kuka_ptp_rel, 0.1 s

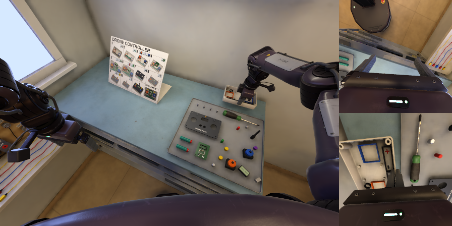R joints 91 37 -126 40 -66 27 36, 602 -455 71, 1 0 -100, -89 46 0, 2. L joints 150 68 -139 137 -82 19 137, 337 278 233, 0 0 -100, 24 97 0, 110. Torso joints 765. Base. Head -5 53. Camera 130 -8 648, 60 -5 -80, -9 -100 0

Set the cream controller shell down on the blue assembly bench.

R: PTP_REL {A1 1.14, A2 1.50, A3 1.82, A4 4.93, A5 -0.81, A6 -2.87, A7 2.47}
R: GRIP(0.0)
